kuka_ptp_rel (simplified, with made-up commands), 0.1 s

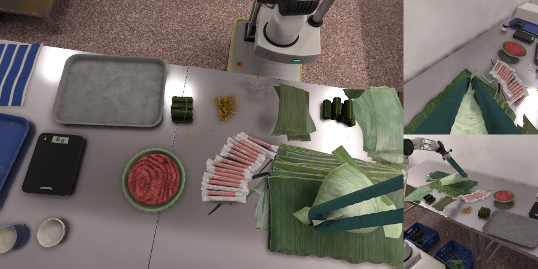R joints -14 29 84 142 -59 86, 1049 27 136, 34 -46 -82, -81 -59 0, 2. Torso joints 165. Camera 1057 -339 789, -31 -2 -95, -15 99 2

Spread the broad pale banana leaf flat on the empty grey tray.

PTP_REL {A1 0.48, A2 -0.45, A3 0.41, A4 0.00, A5 0.10, A6 -0.20}
GRIP(0.0)
